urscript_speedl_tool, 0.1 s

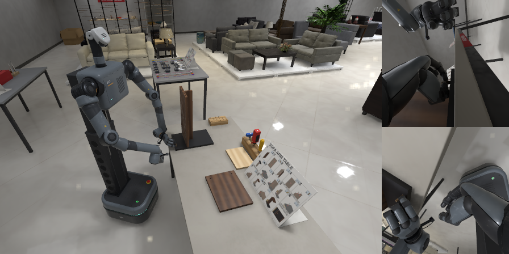R -257 1055 1201, -7 5 100, 7 100 -5, 12, tips 17 32 124, 25 61 125, 6 61 125, -14 62 121. L -138 1044 1292, 94 30 -14, 2 37 93, 0, tips 17 -36 108, 25 -54 109, 6 -44 69, -13 -41 60. Base. Camera 1799, -1 56 83, 100 1 0

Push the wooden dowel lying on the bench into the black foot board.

speedl(in_tool([0.000, 0.000, 0.000, 0.00, 0.00, 0.00]), a=5) # right
rq_move(222) # right
set_thumb([0.000, 0.000, 0.000]) # right
set_index([0.000, 0.000, 0.000]) # right
set_middle([0.000, 0.000, 0.000]) # right
set_ring([0.000, 0.000, 0.000]) # right
speedl(in_tool([0.001, 0.001, 0.004, 0.01, -0.03, 0.01]), a=5) # left
rq_move(251) # left
set_thumb([-0.001, 0.014, 0.000]) # left
set_index([0.000, -0.024, 0.000]) # left
set_middle([0.000, 0.000, 0.000]) # left
set_ring([0.000, 0.000, 0.000]) # left
set_base([0.000, 0.000, 0.00])
